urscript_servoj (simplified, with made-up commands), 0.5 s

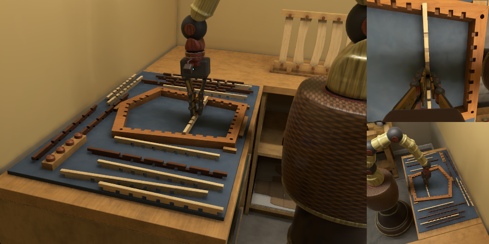R joints 3 21 36 99 -1 29 84, 503 -27 57, -9 0 -100, -99 -7 9, 9. Torso joints 249. Base. Camera 181 1062 537, 29 -86 -42, -94 -34 4
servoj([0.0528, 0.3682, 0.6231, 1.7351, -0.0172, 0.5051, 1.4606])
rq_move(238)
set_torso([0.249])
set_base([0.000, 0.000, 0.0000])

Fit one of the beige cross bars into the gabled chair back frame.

servoj([0.0611, 0.3762, 0.6246, 1.7291, -0.0273, 0.5017, 1.4626])
rq_move(255)
set_base([0.000, 0.000, 0.0003])
